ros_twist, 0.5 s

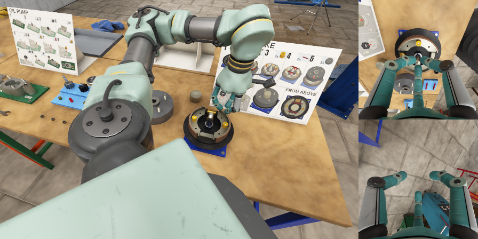R 641 -269 162, 42 -3 -91, 58 -76 29, 56, tips 0 -36 146, 31 18 147, -31 18 147. L 372 302 178, -1 0 -100, -23 -97 0, 12, tips 0 14 147, 12 -7 146, -12 -7 147. Base. Head 61 52. Camera 66 63 567, 30 54 -78, 87 -49 -1

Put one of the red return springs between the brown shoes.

right_twist: {linear: {x: -0.002, y: 0.004, z: 0.002}, angular: {x: 0.00, y: 0.00, z: 0.00}}
right_gripper: {position: 0.055}
right_thumb: {thumb_x: 0.000, thumb_y: 0.000, thumb_z: 0.000}
right_index: {index_x: 0.000, index_y: 0.000, index_z: 0.000}
right_middle: {middle_x: 0.000, middle_y: 0.000, middle_z: 0.000}
left_twist: {linear: {x: -0.002, y: 0.004, z: 0.000}, angular: {x: 0.00, y: 0.00, z: 0.00}}
left_gripper: {position: 0.012}
left_thumb: {thumb_x: 0.000, thumb_y: 0.000, thumb_z: 0.000}
left_index: {index_x: 0.000, index_y: 0.000, index_z: 0.000}
left_middle: {middle_x: 0.000, middle_y: 0.000, middle_z: 0.000}
cmd_vel: {linear: {x: -0.056, y: 0.058}, angular: {z: 0.448}}
head: {pan: 0.00, tilt: 0.00}
